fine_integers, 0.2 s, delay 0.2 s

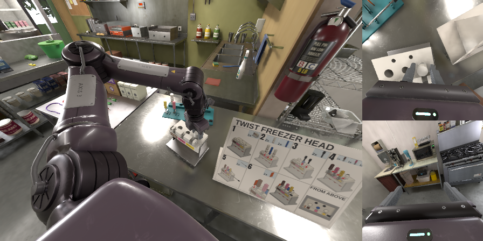R 110 -656 452, 49 -83 -26, -87 -43 -24, 110. L 450 234 166, 18 -6 -98, -29 -96 0, 38. Base. Head 40 44. Camera 116 53 612, 55 47 -69, 65 -76 0
10987,-65604,45186,17415,-13089,15395,11000,45004,23433,16634,30654,-4527,2872,3765,0,0,0,7020,7648

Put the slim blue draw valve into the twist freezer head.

11033,-65604,45163,17410,-13090,15403,11000,44719,23694,19148,30654,-4524,2891,3765,-3,-8,0,6996,7647
